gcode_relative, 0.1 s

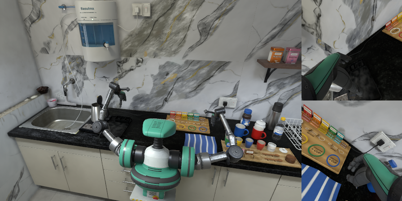R 587 -411 128, 5 1 -100, 100 -3 5, 15, tips 15 32 124, 24 62 126, 7 62 125, -10 40 66, -22 39 60. L 491 365 308, 0 0 -100, -100 0 0, 96, tips 15 12 123, 21 -106 124, 4 -106 125, -13 -107 122, -28 -104 102. Base. Camera -797 -144 1010, 88 18 -45, 20 -98 -1

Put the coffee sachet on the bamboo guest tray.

T1 G91 G1 X0.0 Y0.0 Z0.0 A0.0 B0.0 C0.0 S14.9
M100 (base) 0.0 -4.5 0.0
